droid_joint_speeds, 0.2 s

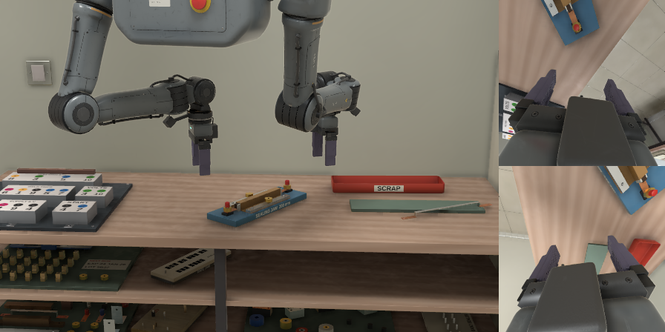R joints 13 -9 11 83 -70 -102 -65, 464 -169 179, 0 0 -100, 81 59 0, 94. L joints -22 11 -26 121 -5 -97 -20, 255 118 179, 0 0 -100, -81 -59 0, 94. Torso joints 697. Base. Camera -1492 -721 713, 90 36 -27, 37 -93 -1

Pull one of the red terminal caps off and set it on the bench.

[0.01, -0.01, 0.01, 0.00, 0.00, -0.03, -0.01, 0.00, 0.00, 0.00, 0.00, 0.00, 0.00, 0.00, 0.00, 0.00, 0.000, 0.100, -0.188, 0.60]
